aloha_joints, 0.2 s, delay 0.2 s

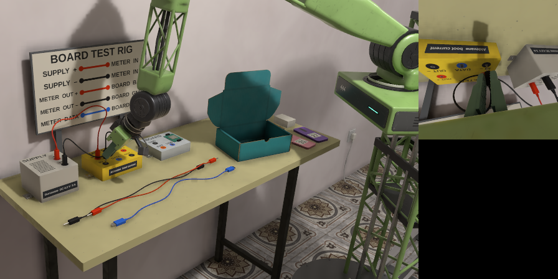R joints -4 63 108 41 -30 -8, 936 -18 871, 52 -29 -80, 51 86 1, 10. Torso joints 857. Base. Camera 879 1272 1502, -18 -90 -40, -98 16 8
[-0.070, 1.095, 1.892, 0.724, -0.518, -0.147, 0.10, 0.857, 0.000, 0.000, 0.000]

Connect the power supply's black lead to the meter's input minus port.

[-0.069, 1.103, 1.888, 0.719, -0.521, -0.141, 0.00, 0.857, 0.000, 0.000, 0.000]
